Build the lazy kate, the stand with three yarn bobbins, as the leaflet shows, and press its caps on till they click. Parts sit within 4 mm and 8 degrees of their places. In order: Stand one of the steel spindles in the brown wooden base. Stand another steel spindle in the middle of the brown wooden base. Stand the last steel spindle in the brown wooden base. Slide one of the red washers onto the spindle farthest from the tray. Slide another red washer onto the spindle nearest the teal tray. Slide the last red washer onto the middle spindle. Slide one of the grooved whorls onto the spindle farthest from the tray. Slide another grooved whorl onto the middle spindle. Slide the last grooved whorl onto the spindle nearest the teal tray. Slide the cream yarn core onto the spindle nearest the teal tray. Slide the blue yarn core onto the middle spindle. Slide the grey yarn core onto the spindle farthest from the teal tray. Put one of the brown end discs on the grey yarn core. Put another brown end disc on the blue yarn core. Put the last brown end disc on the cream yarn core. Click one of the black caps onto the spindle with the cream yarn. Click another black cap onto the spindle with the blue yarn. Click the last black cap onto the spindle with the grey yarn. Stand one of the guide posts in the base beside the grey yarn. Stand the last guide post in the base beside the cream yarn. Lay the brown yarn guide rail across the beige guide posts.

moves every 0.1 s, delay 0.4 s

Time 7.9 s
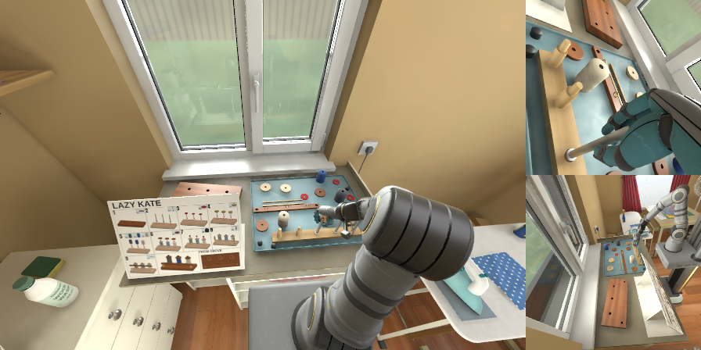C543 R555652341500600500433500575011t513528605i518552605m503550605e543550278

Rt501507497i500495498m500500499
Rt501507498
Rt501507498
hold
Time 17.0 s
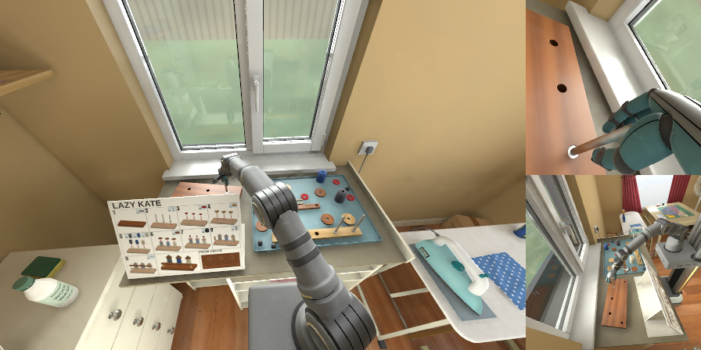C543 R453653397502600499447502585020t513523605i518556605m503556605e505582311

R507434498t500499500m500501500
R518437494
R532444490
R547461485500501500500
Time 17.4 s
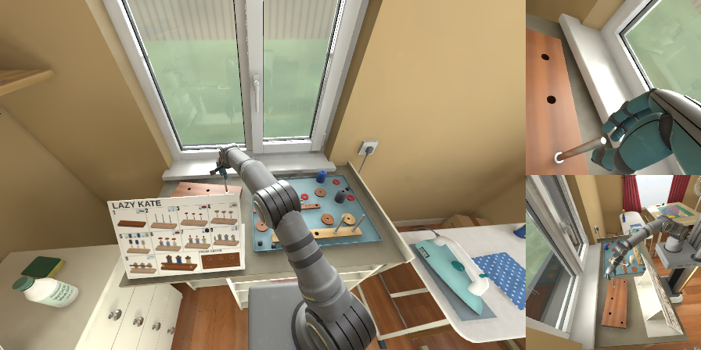C543 R453639397502600499447502585020t513523605i518556605m503556605e506579309

R558478482500502500500
R564494480
R566503479
R566507478499501500500
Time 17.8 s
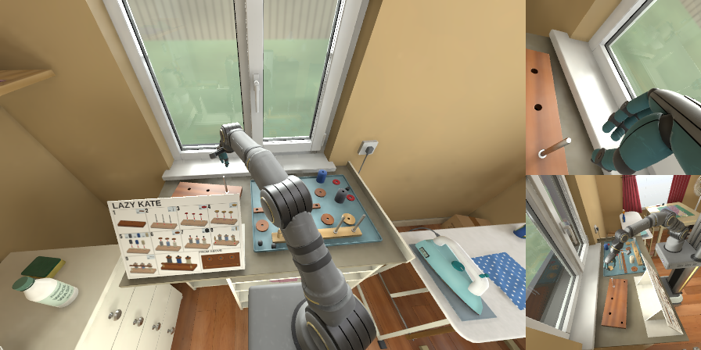C543 R460619395502600500447501585021t513523605i518556605m503556605e510571306

R567508478499502500500
R566508477
R566508476
R565508475500501500500
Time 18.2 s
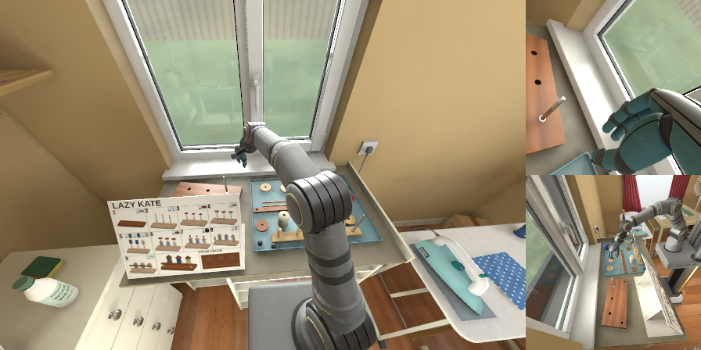C543 R480617388502600500449501586021t513523605i518556605m503557605e521559296

R565508474
R564508473500502500500
R564507471
R563507470
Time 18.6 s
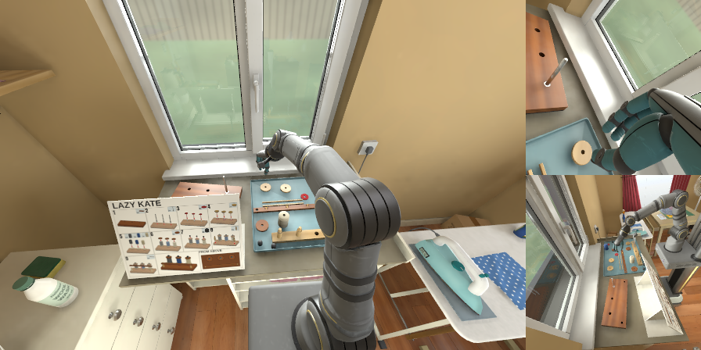C543 R502619380501600500450501587021t513523605i518556605m503557605e530553286

R562507469499501500500
R561508468499501500500
R561508468
R561508467500502500500
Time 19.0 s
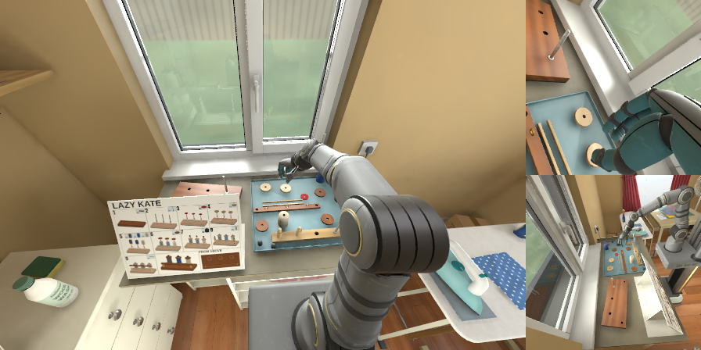C543 R523622371501600500452500588021t513523605i518556605m503557605e535549277

R561507467
R560507466
R560508466499501500500
R557513468
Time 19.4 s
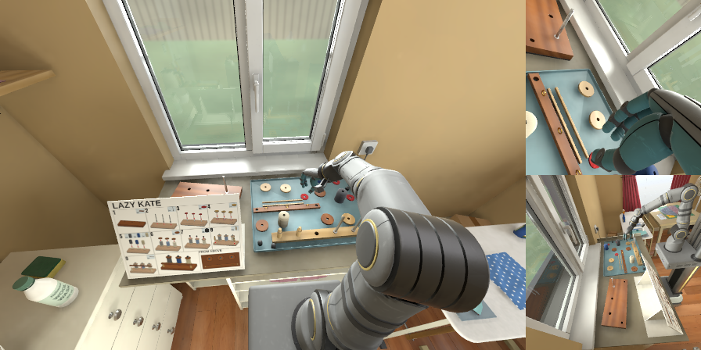C543 R543625360501600500453500588021t513523605i518556605m503557605e538548270

R552520471499501500500
R537526480
R522529488
R509522496
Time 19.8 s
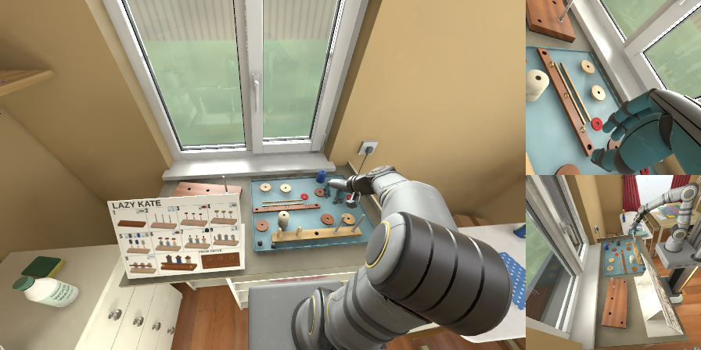C543 R563627349500600501454500589021t513523605i518556605m503557605e539548267

hold
R501504500500501500500
hold
hold
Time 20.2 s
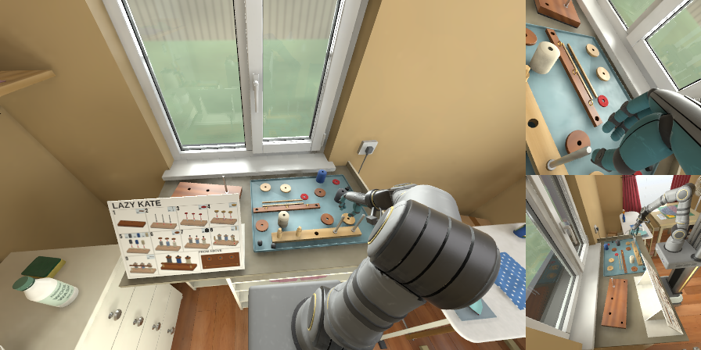C543 R575636342500600500454500589021t513523605i518556605m503557605e542549271

hold
hold
hold
R499500501
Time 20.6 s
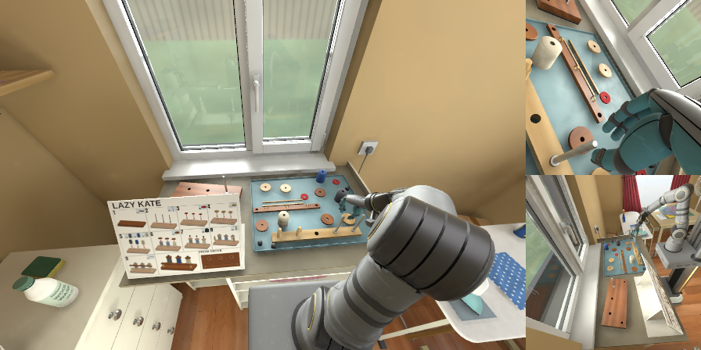C543 R576637342500600500455500589021t513523605i518556605m503557605e543549273

hold
R499500502
R499500501
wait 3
R500507501
R500516501
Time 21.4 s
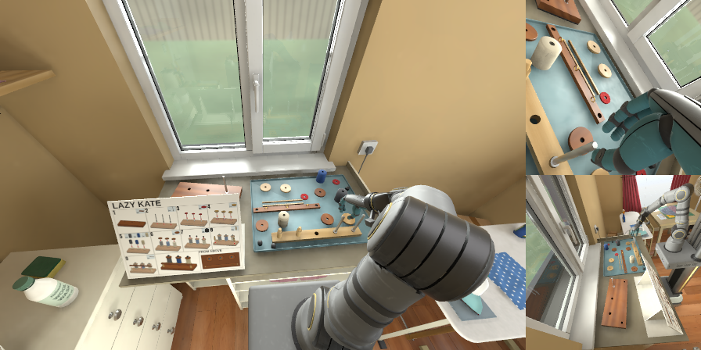C543 R575637342500600500455500589021t513523605i518556605m503557605e543549273

R500526501
R501531501
R501531500
R500528500
R500519500
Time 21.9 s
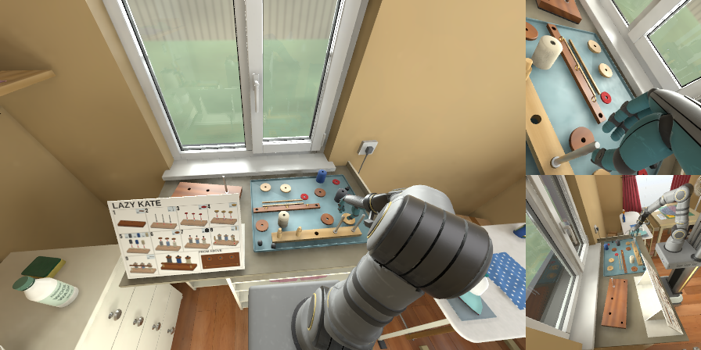C543 R575639342500600500455500589021t513523605i518556605m503557605e544549274

hold
hold
Rt500504500i499497500m500498500
Rt500506500i499495500m500495500
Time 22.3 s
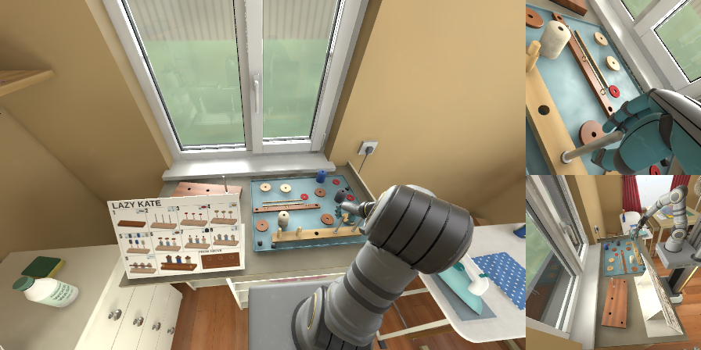C543 R575649342500600500455500589021t513523605i518556605m503557605e546551280

Ri500495500
Rt500505500i500494500m500495500
Rt500505500i500494500m500495500
Rt500505500i500494500m500495500
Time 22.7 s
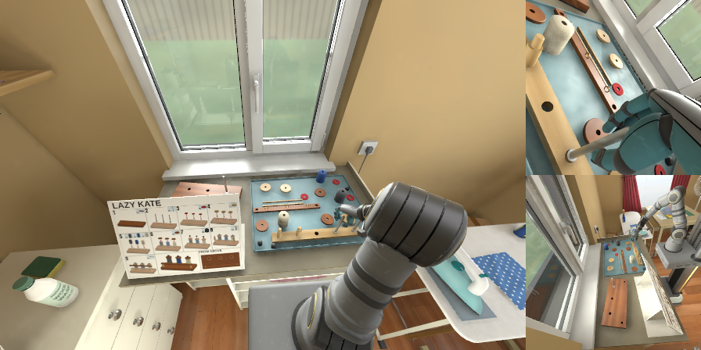C543 R575652342500600500455500589020t513523605i518555605m503556605e547552282

Rt500501500i500497500m500495500
Ri500499499m500495500
Rm500495500
Rt500505499i500496499m500500499
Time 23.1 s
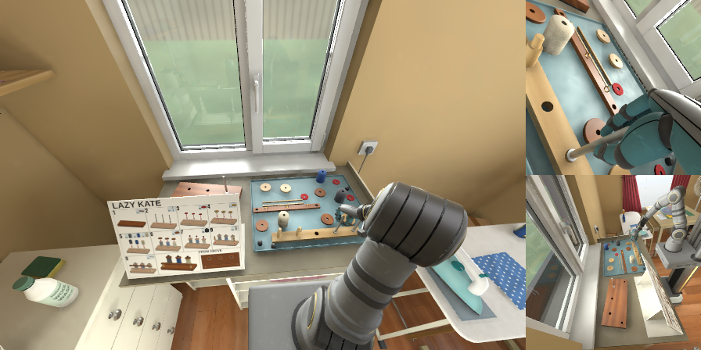C543 R575652342500600500455500589008t513529605i518549606m503550605e547552282

Rt501510497i500493498m500500499
Rt501508498i500494499
hold
hold
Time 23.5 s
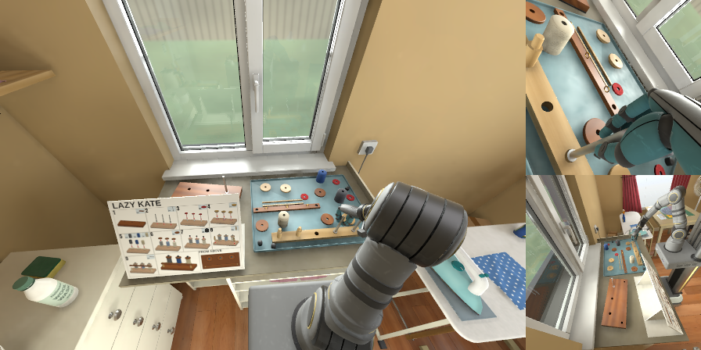C543 R575652342500600500455500589005t512529605i518548606m503545605e547552282

R500491501
R500482501
R500471501
R500464500
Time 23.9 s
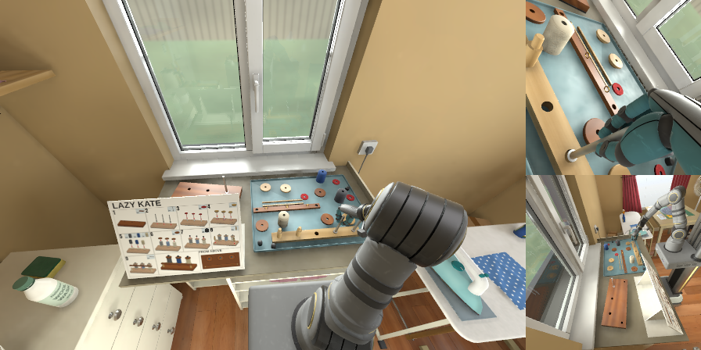C543 R575652342500600500455500589003t512531605i519547606m503546605e547552282

R500454500t501507498i499494498
R500447500m500498499
R500449500t502508497i499493497
R500457500
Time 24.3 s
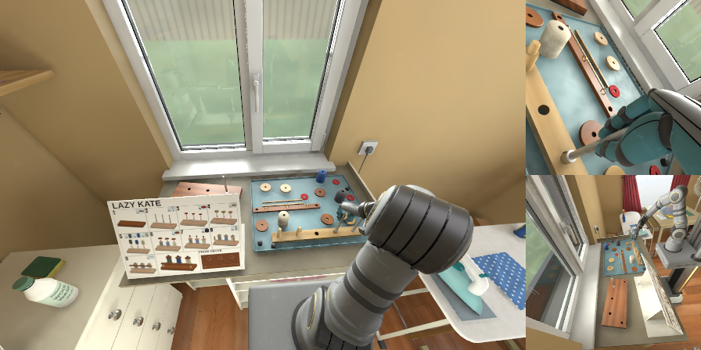C543 R575647342500600500455500589003t512531605i519547606m503546605e546551279

R501472500t502508498
Ri499494498
hold
R500499501
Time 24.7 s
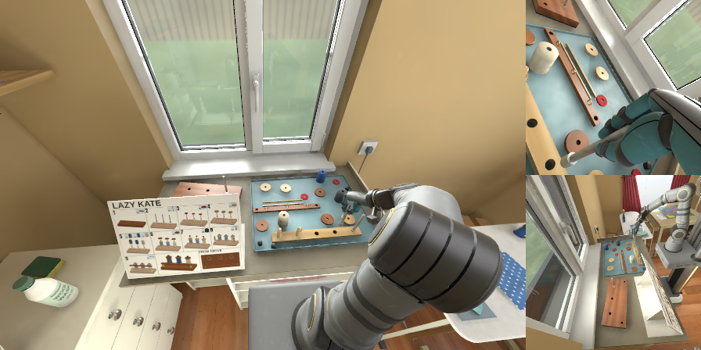C543 R575631342500600500455500589002t512531605i518546606m503545605e542548270

hold
hold
B500503500
B500511500
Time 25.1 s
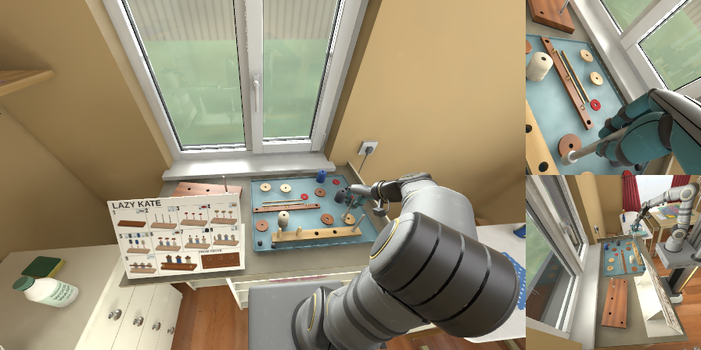C543 R575624342500600500455500589002t512532605i518547606m503545605e541548267

B501524501
B501537502
B502548502
B502556502
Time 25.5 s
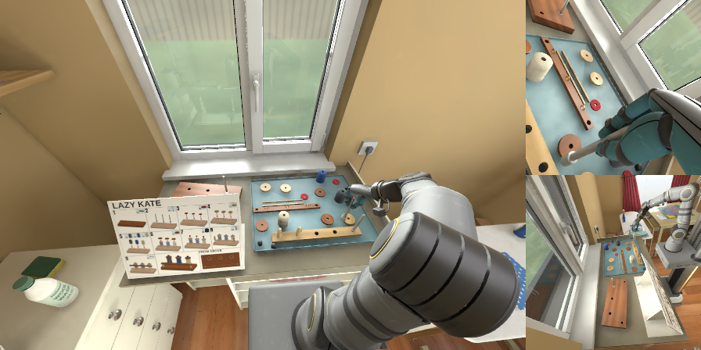C543 R575624342500600500455500589002t512532605i518547606m503545605e540548267

B502562502
B501566503
B502567503
B502565503
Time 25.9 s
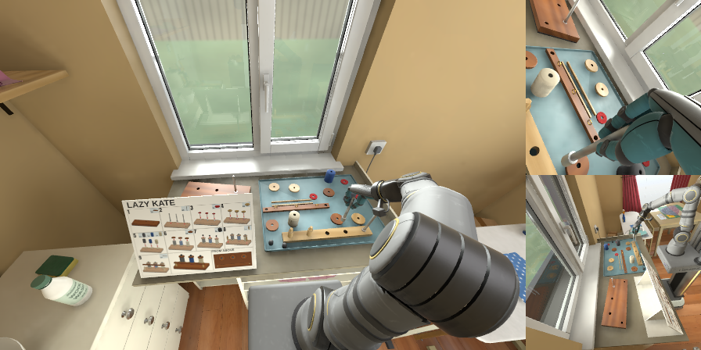C544 R573625342500600500455500589002t512532605i518547606m503545605e539548267

B502560502
Rt503507497i499492497 B501553502
B501544502
B501533501
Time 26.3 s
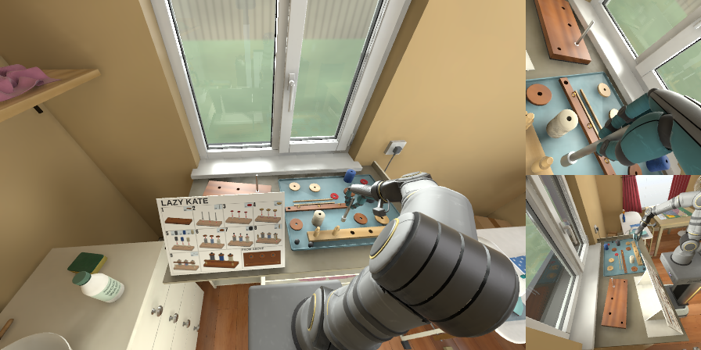C544 R572625343500600500453500588002t512532605i518547606m503545605e540549267

B501520501
hold
hold
hold
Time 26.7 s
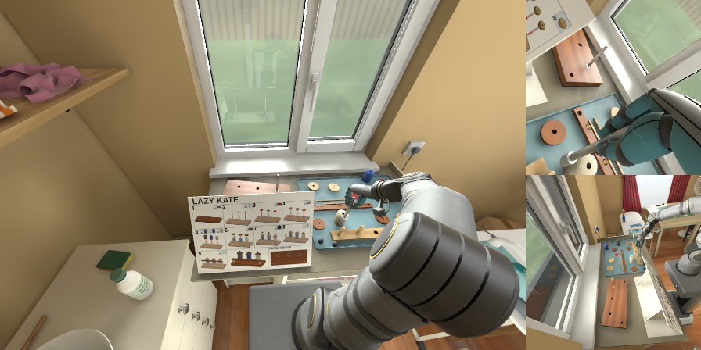C544 R574625343500600500455500589002t512532604i518546606m503545605e540549268

hold
R491500508
R482502517
R469504528500499500500
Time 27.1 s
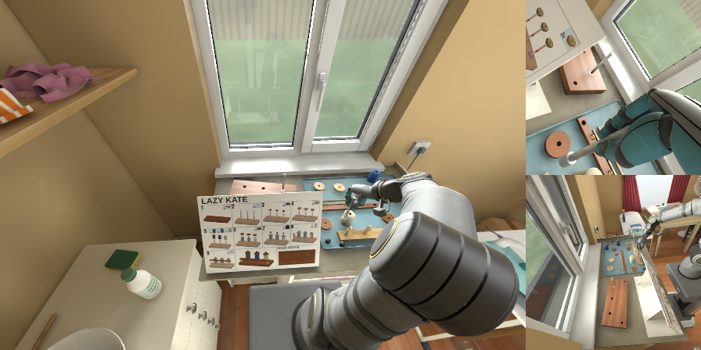C545 R578626341500600500455500589002t513531604i518546606m503545604e545549265

R459506536
R453507541
R451508544500499500500
R449508544
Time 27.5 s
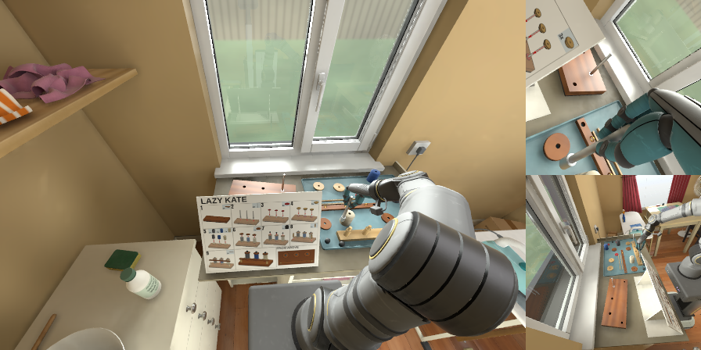C544 R575625343500600500456500590002t513531604i518546606m503545604e542548266

R449508544500498500500
R448508544
R448508543501498500500
R447508543
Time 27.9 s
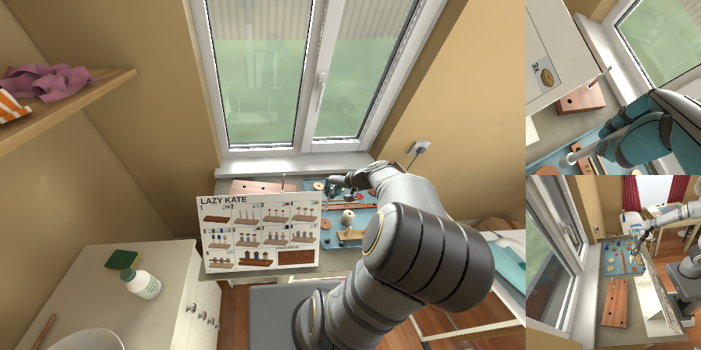C545 R561628355500600500454500589002t513531604i518546606m503545604e543550270

R446508542
R446508541501499500500
R446509540
R445509539501498500500
